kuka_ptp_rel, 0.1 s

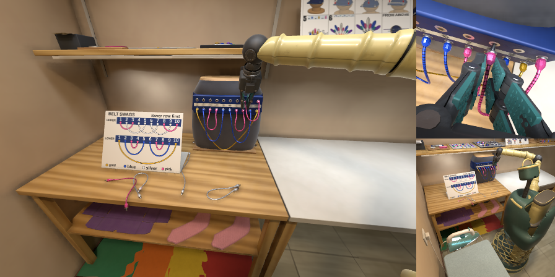R joints 147 45 54 99 -77 -79 61, 775 -291 1124, 46 -14 -88, -28 -96 0, 12. Torso joints 414. Head -9 28. Camera 140 -15 1290, 87 -14 -47, -16 -99 0

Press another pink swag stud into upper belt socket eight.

PTP_REL {A1 -0.10, A2 -0.05, A3 -0.05, A4 -0.20, A5 -0.01, A6 0.08, A7 -0.14}
GRIP(0.0)
